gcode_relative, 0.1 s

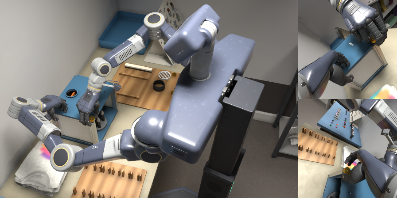R 454 66 1013, 0 0 -100, 9 100 0, 33, tips 16 24 124, 23 72 125, 6 72 125, -10 40 66, -21 39 60. L 600 104 1006, 0 -22 -97, 7 97 -22, 34, tips 15 -22 124, 21 -71 125, 4 -72 125, -12 -72 121, -27 -73 109. Base. Camera -188 720 2055, 34 -61 -72, -88 -48 0

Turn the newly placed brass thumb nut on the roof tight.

T1 G91 G1 X1.1 Y-0.5 Z0.1 A0.0 B-0.1 C3.8 S34.6
T2 G91 G1 X0.0 Y0.0 Z0.0 A0.0 B0.0 C0.0 S33.9
